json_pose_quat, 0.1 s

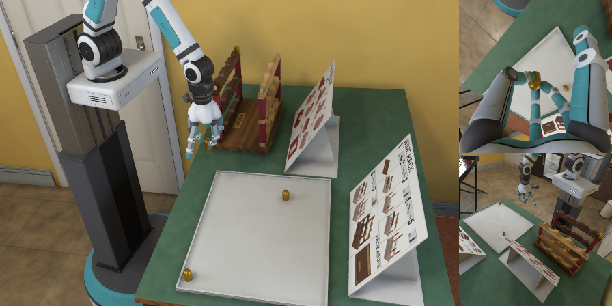R 482 -92 233, 1 -1 -100, 99 11 0, 17, tips 0 -17 145, 92 -30 144, 9 13 146, -10 14 146, -91 -30 145. Base. Camera 1048 -1117 1043, -35 72 -60, 92 38 -7
{"arm": {"position": [0.482, -0.092, 0.233], "rotation": [0.005, 0.667, 0.745, -0.001], "gripper": 0.017, "thumb": [0.000, -0.017, 0.145], "index": [0.092, -0.030, 0.144], "middle": [0.009, 0.013, 0.146], "ring": [-0.010, 0.014, 0.146], "little": [-0.091, -0.030, 0.145]}, "base": [0.000, 0.000, 0.000]}

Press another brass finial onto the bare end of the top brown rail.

{"arm": {"position": [0.467, -0.044, 0.253], "rotation": [0.000, 0.670, 0.742, 0.000], "gripper": 0.002, "thumb": [0.000, 0.015, 0.121], "middle": [-0.007, -0.011, 0.125], "ring": [0.008, -0.011, 0.125]}}
